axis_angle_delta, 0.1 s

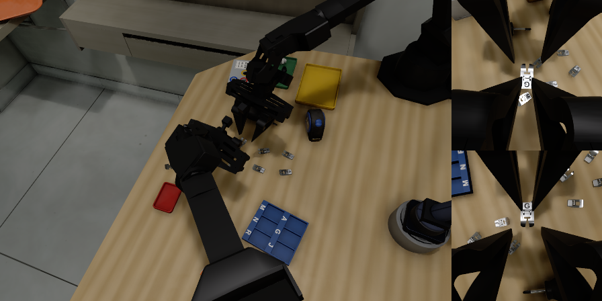R 399 -36 84, 8 38 -92, 98 -20 0, 34. L 411 8 83, -18 -60 -78, -96 26 2, 11. Camera 228 331 645, 30 -45 -84, -89 -45 -7

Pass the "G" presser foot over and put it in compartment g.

right position: -0.9 -2.5 1.4; rotation: 0.60 -0.57 0.57 0.3; gripper: 3.4
left position: -1.1 0.8 -0.5; rotation: 0.18 0.11 -0.98 1.8; gripper: 0.1
